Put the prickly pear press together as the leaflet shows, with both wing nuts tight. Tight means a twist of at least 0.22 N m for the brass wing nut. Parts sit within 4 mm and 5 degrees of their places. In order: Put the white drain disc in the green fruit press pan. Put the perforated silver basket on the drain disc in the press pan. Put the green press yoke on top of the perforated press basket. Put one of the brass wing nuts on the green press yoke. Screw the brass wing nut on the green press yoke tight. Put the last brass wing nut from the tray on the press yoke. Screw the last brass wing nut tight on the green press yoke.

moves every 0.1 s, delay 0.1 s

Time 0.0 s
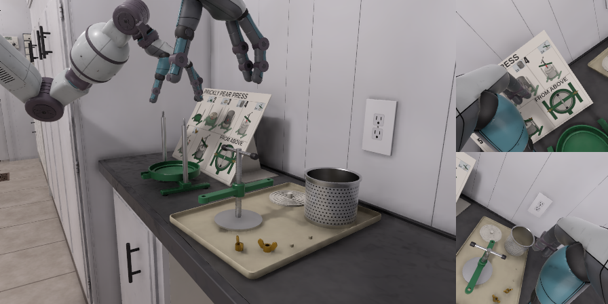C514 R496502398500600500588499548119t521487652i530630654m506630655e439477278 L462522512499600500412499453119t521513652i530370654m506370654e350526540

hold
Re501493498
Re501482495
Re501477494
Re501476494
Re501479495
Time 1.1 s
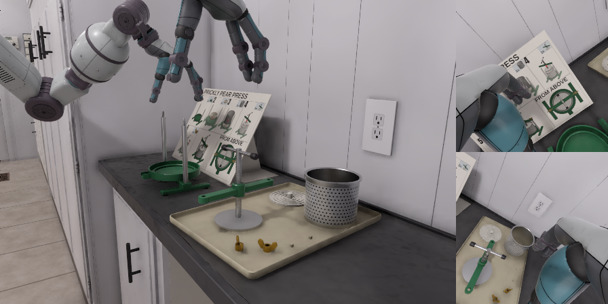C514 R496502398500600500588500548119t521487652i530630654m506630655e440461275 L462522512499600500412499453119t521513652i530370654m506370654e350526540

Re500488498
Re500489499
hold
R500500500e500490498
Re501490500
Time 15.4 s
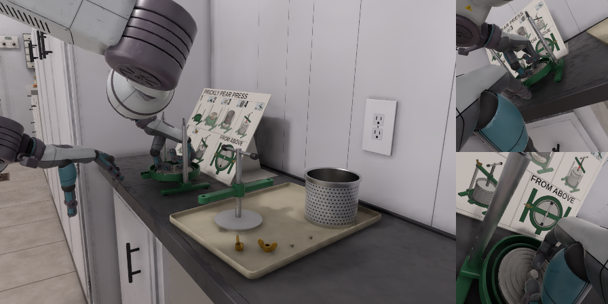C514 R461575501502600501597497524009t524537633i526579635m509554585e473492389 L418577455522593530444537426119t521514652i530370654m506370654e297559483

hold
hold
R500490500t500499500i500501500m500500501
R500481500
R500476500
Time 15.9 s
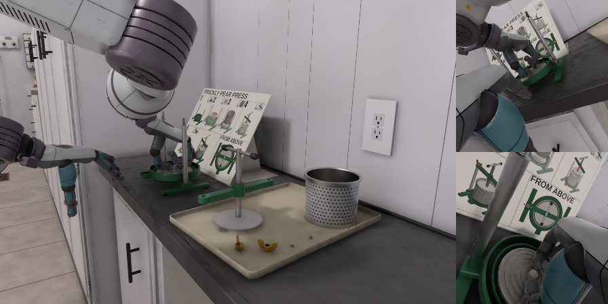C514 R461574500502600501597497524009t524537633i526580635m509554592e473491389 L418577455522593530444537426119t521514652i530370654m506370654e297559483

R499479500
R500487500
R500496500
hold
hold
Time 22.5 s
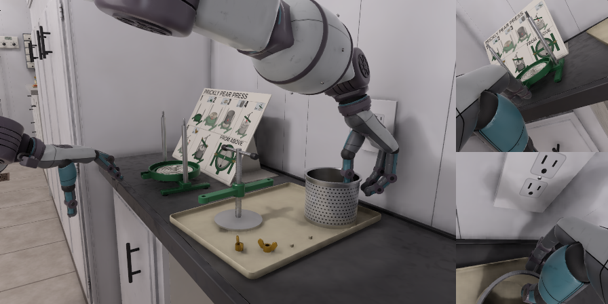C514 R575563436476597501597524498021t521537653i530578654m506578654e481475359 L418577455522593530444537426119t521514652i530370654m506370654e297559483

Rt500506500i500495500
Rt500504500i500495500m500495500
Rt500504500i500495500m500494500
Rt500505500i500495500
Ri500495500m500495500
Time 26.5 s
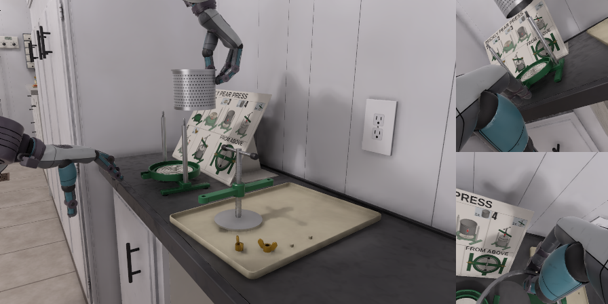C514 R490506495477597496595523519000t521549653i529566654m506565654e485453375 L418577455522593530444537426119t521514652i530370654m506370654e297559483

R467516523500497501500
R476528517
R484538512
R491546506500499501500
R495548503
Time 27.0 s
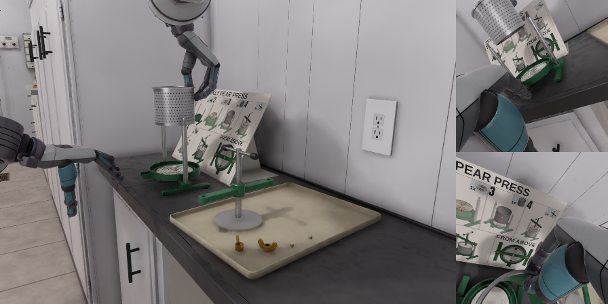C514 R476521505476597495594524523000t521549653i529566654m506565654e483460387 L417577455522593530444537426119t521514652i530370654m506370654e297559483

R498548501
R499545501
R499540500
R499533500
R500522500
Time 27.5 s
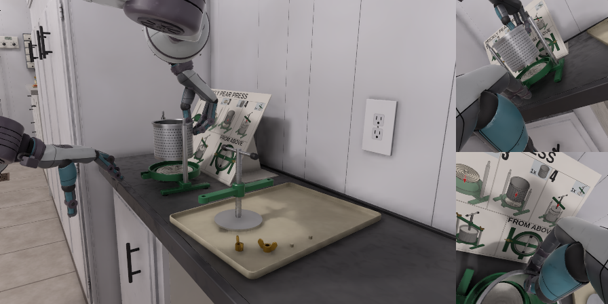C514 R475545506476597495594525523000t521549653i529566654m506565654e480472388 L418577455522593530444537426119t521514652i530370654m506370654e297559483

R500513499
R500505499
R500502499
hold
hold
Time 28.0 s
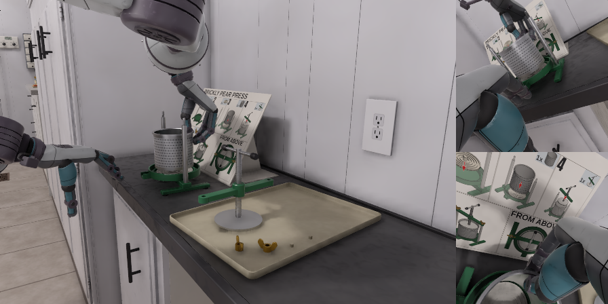C514 R475551506476597495594524523000t521549653i529566654m506565654e479475388 L418577455522593530444537426119t521514652i530370654m506370654e297559483

hold
R500501500
R500502500501500500500
R500504499
R501504499
R500505500
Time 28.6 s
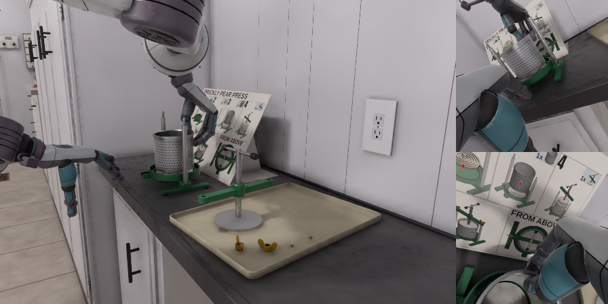C514 R475552505477597496594524523000t521549653i529566654m506565654e479476388 L418577455522593530444537426119t521514652i530370654m506370654e297559483

R500504500
R500504500
R500504500
R500504500
R500503500
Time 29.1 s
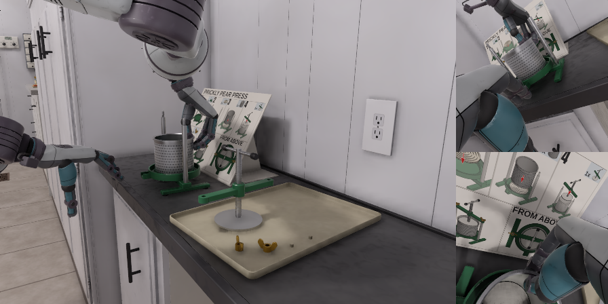C514 R475555505476597496594524523000t521549653i529566654m506565654e479478388 L418577455522593530444537426119t521514652i530370654m506370654e297559483

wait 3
R500500500t501513495i500491496m500496498
Rt500501500i500499500m500499500
Rt500499500i500501500m500501500
Ri500501500
Rt500500499i500501500m500501500
Ri500501500m500502500
Rt500496500i500505500m500506500
Rt500492500i500509499m500510499
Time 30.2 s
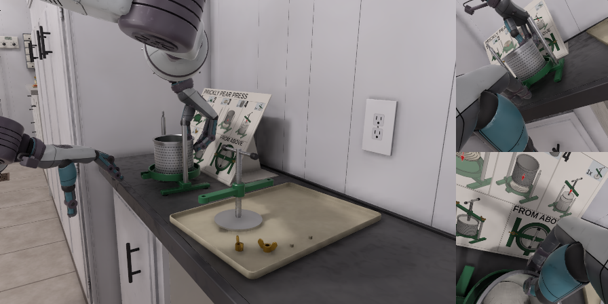C514 R475556505476597496594524523001t521546653i529568655m506567654e478478388 L418577455522593530444537426119t521514652i530370654m506370654e297559483

Ri501508500m500508500
Rt500497500i501504500
Rm500501501
hold
R500498500t500496500i500504500m500504500
R500496500
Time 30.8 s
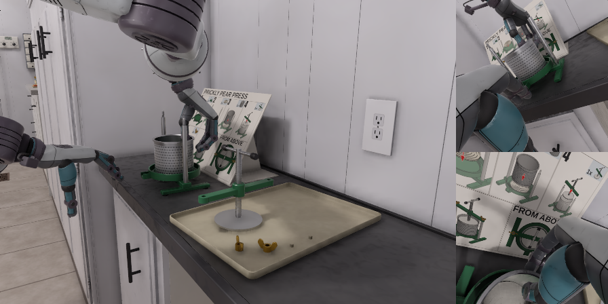C514 R475556505476597496594524523017t521539653i530576654m506577655e478478388 L418577455522593530444537426119t521514652i530370654m506370654e297559483

R500491500m500503500
R500486500
R501479499
R501473497
R503468493501499500500i500501500m500501500
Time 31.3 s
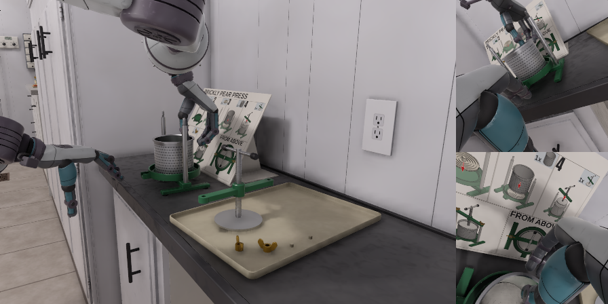C514 R475549505476597496594524523024t521536653i530580654m506580654e480475387 L418577455522593530444537426119t521514652i530370654m506370654e297559483

R506464486501498499500
R509464477500496498500
R513465469500495498500
R516471462500494498500
R518478457500493498500
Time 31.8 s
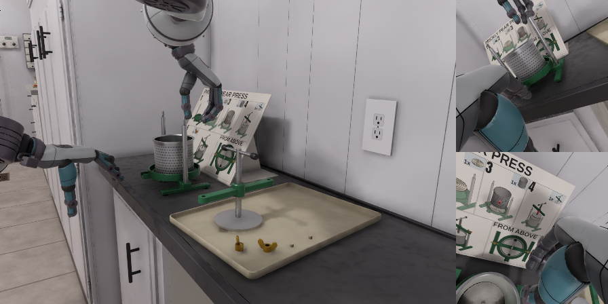C514 R479531496480598496594521529025t521535653i530581654m506581654e483465375 L417577455522593530444537426119t521514652i530370654m506370654e297559483

R519488454500492498500
R521496452501492497500
R521503450501492497500
R521506449501492497500
R521507450501492497500
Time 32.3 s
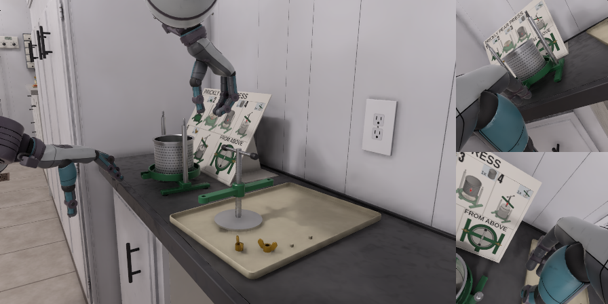C514 R490525470486599495589515542025t521535653i530581654m506581654e483459346 L418577455522593530444537426119t521514652i530370654m506370654e297559483

R521508450502492497500
R521509450502493497500e480495445
R520509450502493497500e479493450
R518510456501493497500
R514512464501494498500
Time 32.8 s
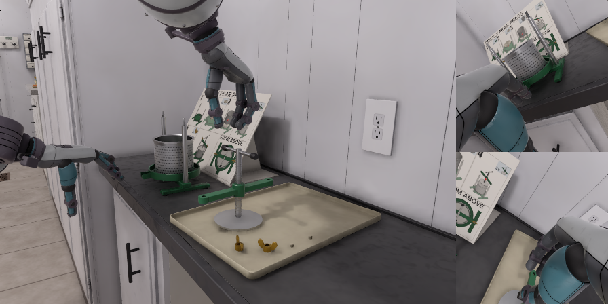C514 R502529443494600496583507556025t521535653i530581654m506581654e473457316 L418577455522593530444537426119t521514652i530370654m506370654e297559483

R510511477501496499500
R506510487
R503508495
R501503499500500500500
hold
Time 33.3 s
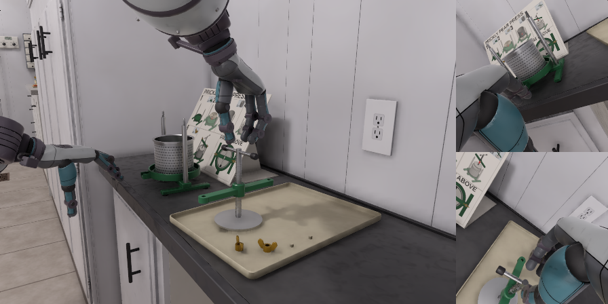C514 R507535432496600497579505561025t521535653i530581654m506581654e467458305 L418577455522593530444537426119t521514652i530370654m506370654e297559483

hold
R500502500
R500504500
R500507500
R500509500500499500500
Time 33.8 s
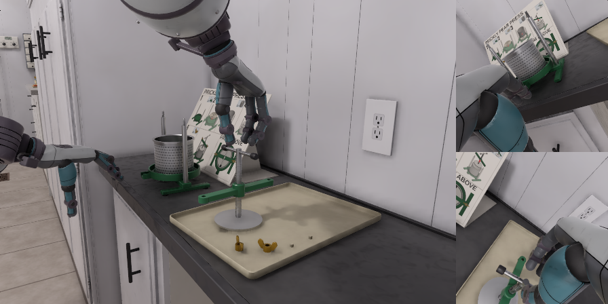C514 R507535431496600497579505561025t521535653i530581654m506581654e467458305 L417577455522593530444537426119t521514652i530370654m506370654e297559483

R500513500
R500514500
R499511500
R500506500
hold
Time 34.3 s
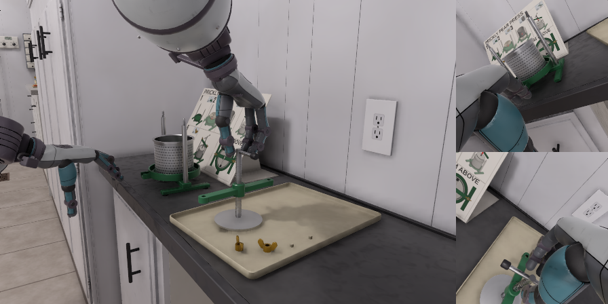C514 R507542431496600497579505562025t521535653i530581654m506581654e467461306 L418577455522593530444537426119t521514652i530370654m506370654e297559483

hold
Ri500499500m500498500
R500500500t500503500i500496500m500495500
Rm500495500
Rt500503501i500496500m500495500
Rt500503501i500496500m500495500
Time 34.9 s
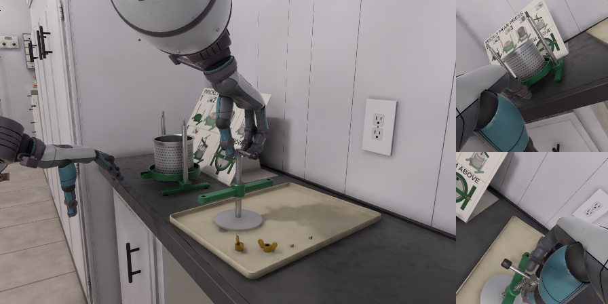C514 R507542432496600497579505562020t521537653i530578654m506577655e467461306 L418577455522593530444537426119t521514652i530370654m506370654e297559483

Rt500503500i500496500m500495500
Rt500505500i500496500m500495500
Rt500505500i500496500m500495500
Rt500505500i500496500m500495500
Rt500500499i500496500m500500499
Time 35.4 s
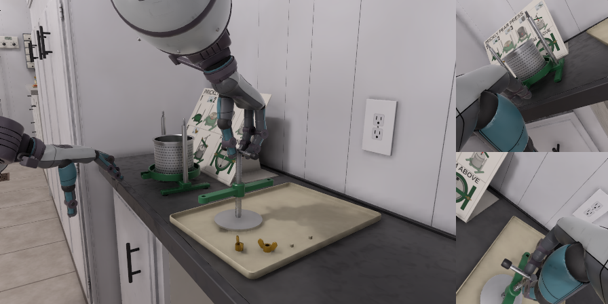C514 R507542432496600497579505562009t521542654i530572654m506571655e467461306 L418577455522593530444537426119t521514652i530370654m506370654e297559483

Rt500500499i500495500m500500499
Rt500505499i500499500m500497499
Rt501512498i500496498m500494499
Rt502518495i500492496m501492497
Rt502518494i500490496
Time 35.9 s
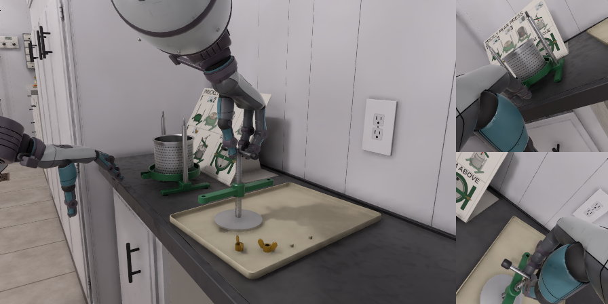C514 R507542432496600497579505562006t521543653i530570655m505570655e467461306 L418577455522593530444537426119t521514652i530370654m506370654e297559483

Rm501492496
R500499501
R500497501
R500495500m500492497
R500492500
R500486501
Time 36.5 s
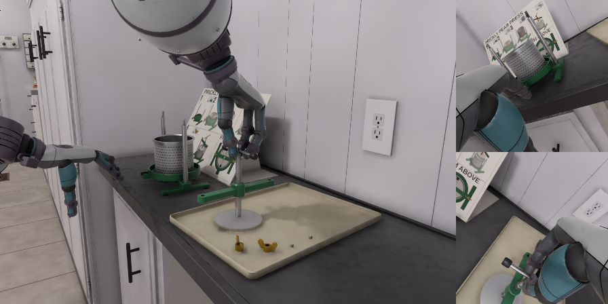C514 R507542432496600497579505562004t522545653i530570654m506569655e467461306 L418577455522593530444537426119t521514652i530370654m506370654e297559483

R498480502500502500500
R495471506500505500500
R492466511500508500500e507489509
R489462518500511500500e511489517
R486461523500515500500e515490526
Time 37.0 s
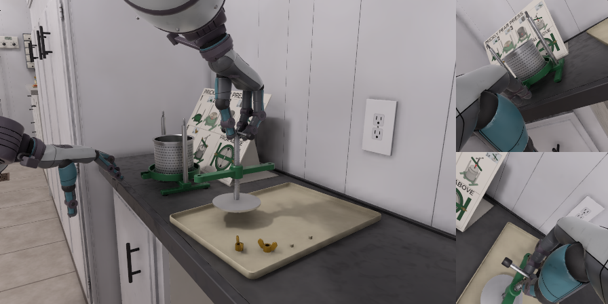C514 R506531434496600498583505556004t522545653i530570654m506569655e469457307 L418577455522593530444537426119t521514652i530370654m506370654e297559483

R484460526499518500500
R482462527499518500500
R482461527499518500500
R482461527499519500500
R482461527499519500500
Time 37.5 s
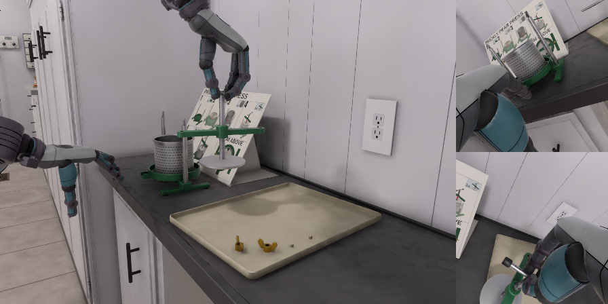C514 R497511447495600500596505527004t522545653i530570654m506569655e477453324 L418577455522593530444537426119t521514652i530370654m506370654e297559483

R482462527499519500500
R482463528499519500500e513481553
R482465528499519500500e510465553
R482470527499519500500e506455553
R482477527498518500500e503454551
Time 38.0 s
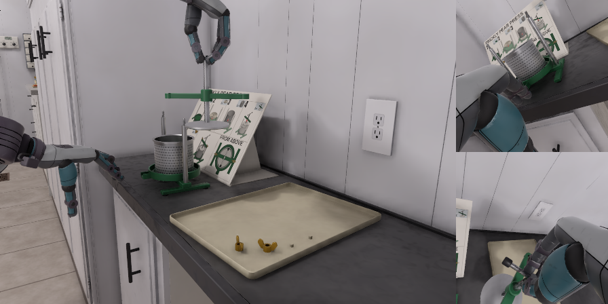C514 R487492462495600502600505492004t522545653i530570654m506569655e484442350 L418577455522593530444538426119t521514652i530370654m506370654e297559483

R482485527499518500500e499458550
R483491527499519500500e495460550
R483494527499519500500e492462549
R483498526499519500500e490467548
R482498526500518500500e487468546
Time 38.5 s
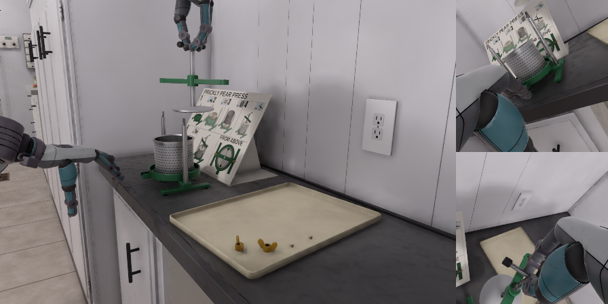C514 R478485476495600502590505458004t522545653i530570654m506569655e483420376 L418577455522593530444538426119t521514652i530370654m506370654e297559483

R482496526500518500500e483465545
R483496526500518500500e480466545
R483498526500518500500e478469544
R483502525500518500500e479478542
R484506523500516500500e480484539
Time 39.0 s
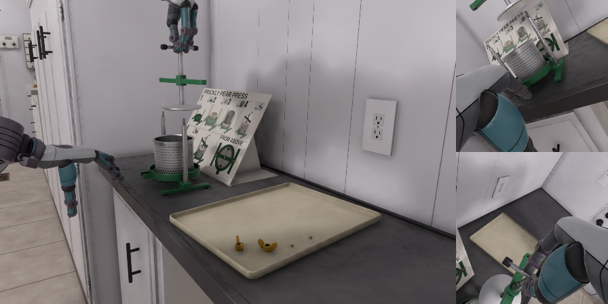C514 R468486490496600504570505429004t522545653i530570654m506569655e474403401 L418577455522593530444537426119t521514652i530370654m506370654e297559483

R487517520500514500500e483493535
R490526516500512500500e490508530
R493532511500508500500e497518522
R495533507500505500500e500520515
R497524503e501516509
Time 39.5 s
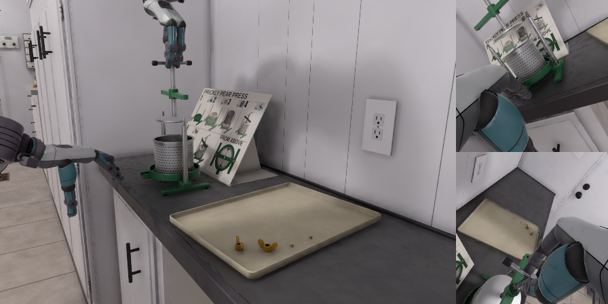C514 R462498501497600504550505414004t522545653i530570654m506569655e466404419 L417577455522593530444537426119t521514652i530370654m506370654e297560483

R499511501501501500500e500507505 L500499500
R499506499t500516495i499489496e501504501
hold
R499497500
R499499500
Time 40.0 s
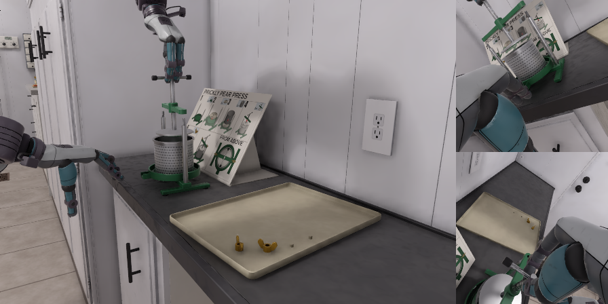C514 R461506501497600504548505412004t522545653i530570654m506569655e467408421 L418577455522593530444537426119t521514652i530370654m506370654e297559483

hold
hold
hold
R500497499
hold
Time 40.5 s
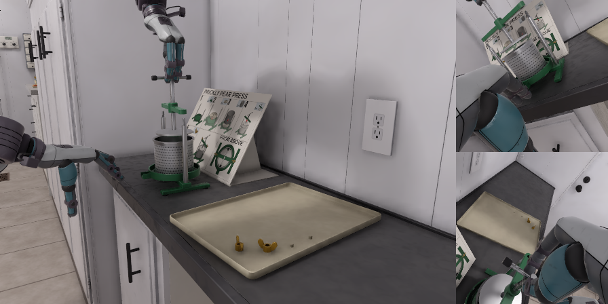C514 R461506502497600504548505412004t522544653i530570654m506569655e467409421 L418577455522593530444537426119t521514652i530370654m506370654e297559483

R500497500
hold
hold
R499499500500499500500
R499500499500498500500
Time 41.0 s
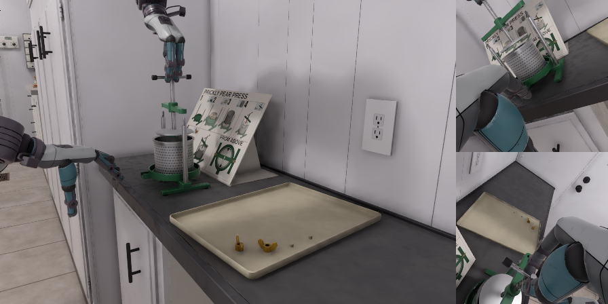C514 R461505502497600504548505412004t522544653i530570654m506569655e467409421 L418577455522593530444537426119t521514652i530370654m506370654e297559483

R499501499501497500500
R499500499501497500500
R499500498500497500500
R500500499500498500500
hold
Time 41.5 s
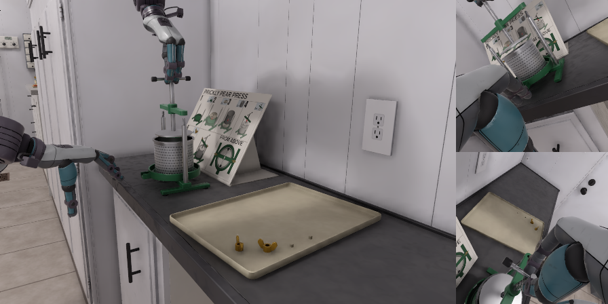C514 R460507501497600505552506415004t522544653i530570654m506569655e467409420 L418577455522593530444537426119t521514652i530370654m506370654e297559483

hold
hold
R499498499
R499499499501499501500
hold
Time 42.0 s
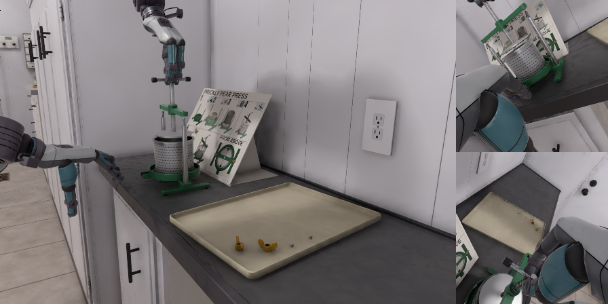C514 R460507501497600505553506415004t522544653i530570654m506569655e467409420 L418577455522593530444537426119t521514652i530370654m506370654e297559483

R500499500
R500500500
R500501500
hold
R499500500
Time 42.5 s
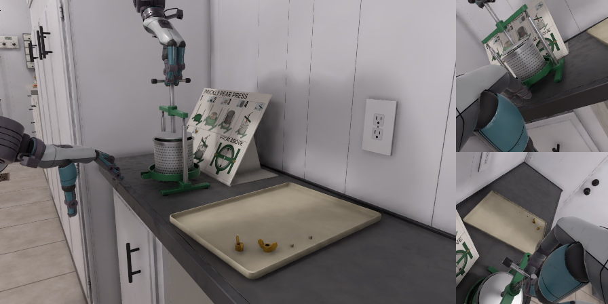C514 R460508501496600506554507416004t522544653i530570654m506569655e468410420 L418577455522593530444537426119t521514652i530370654m506370654e297559483

R499501499
R500502499
R500501500
R500502500
R500503500
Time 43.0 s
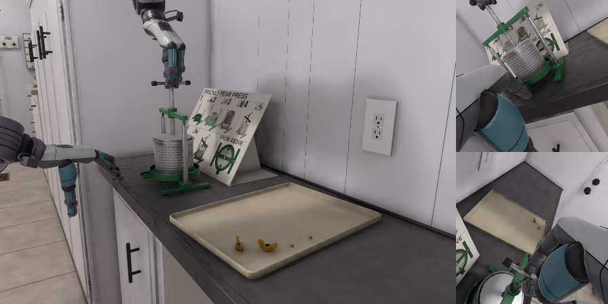C514 R460510501495600506553507416004t522544653i530570654m506568655e468410420 L418577455522593530444537426119t521514652i530370654m506370654e297559483

R500503500
R500503499
R500503499
R500503500
R500502500
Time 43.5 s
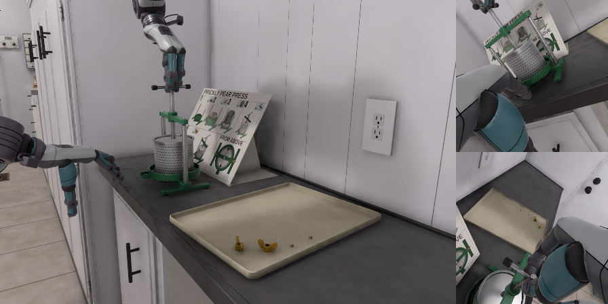C514 R460512501495600506553507416004t522544653i530570654m506568655e468412420 L418577455522593530444537426119t521514652i530370654m506370654e297559483

R499501500
hold
hold
hold
R500501500t500508498i500494498m500496498
Rt500499500i500499500m500499500
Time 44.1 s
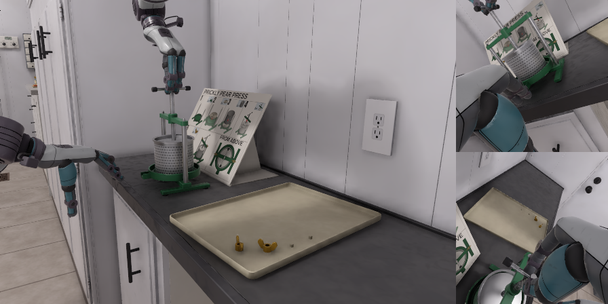C514 R460514501496600506553507416004t522545653i530570654m506568655e468413421 L418577455522593530444537426119t521514652i530370654m506370654e297559483

Ri500501500m500501500
Ri500501500m500501500
Rt500500499i500501500m500501500
Rt500499500i500501500m500502500
Rt500495500i500505500m500505500
Rt500493500i500509499m500509499
Rt500495500i500506500
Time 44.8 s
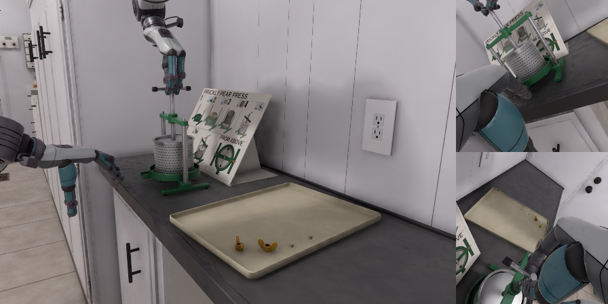C514 R460514501496600506553507416011t522541653i530573655m506572655e468413421 L417577455522593530444537426119t521514652i530370654m506370654e297559483

Rt500498500
Rm500501500
Rt500501500
R500495500t500498500i500503500m500503500
R500487499t500496500i500504500m500504500
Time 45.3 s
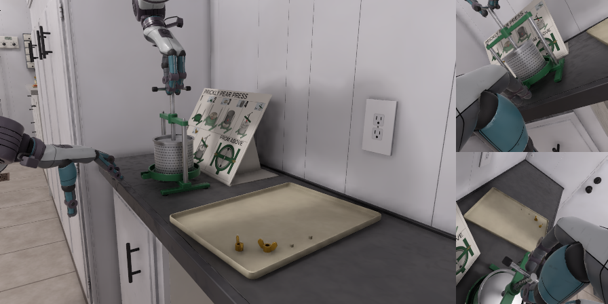C514 R460514501496600506553507416022t522537653i530579655m506579655e468413421 L418577455522593530444537426119t521514652i530370654m506370654e297559483

R500482499i500504500m500504500
R499481500e498486495
R499485500e498490498
Re499495499
R501498501
